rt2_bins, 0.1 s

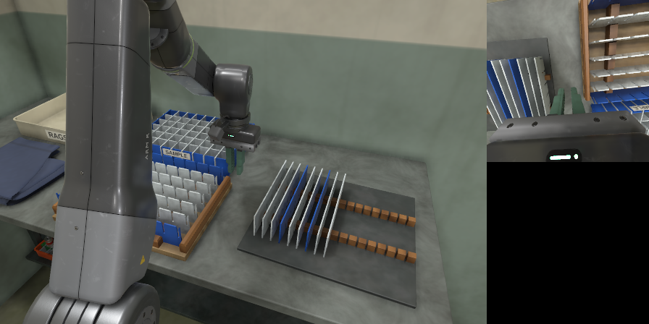R 548 13 153, 0 1 -100, 2 100 1, 12. Base. Camera -76 -238 630, 78 29 -56, 35 -94 0

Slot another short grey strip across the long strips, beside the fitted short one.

0 133 110 128 128 128 128 226 128 128 128
